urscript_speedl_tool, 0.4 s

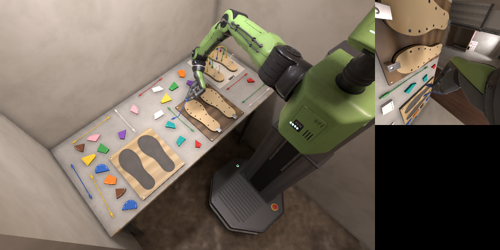R 18 977 713, -67 41 -62, 74 31 -60, 0, tips 16 39 125, 16 54 126, 7 44 68, -10 41 60. Base. Camera 1105, 1 87 49, 100 -1 0

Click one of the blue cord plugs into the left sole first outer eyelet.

speedl(in_tool([0.000, 0.000, 0.000, 0.00, 0.00, 0.00]), a=5)
rq_move(255)
set_thumb([0.000, 0.000, 0.000])
set_index([0.000, 0.000, 0.000])
set_middle([0.000, 0.000, 0.000])
set_ring([0.000, 0.000, 0.000])
set_base([0.000, 0.000, 0.000])
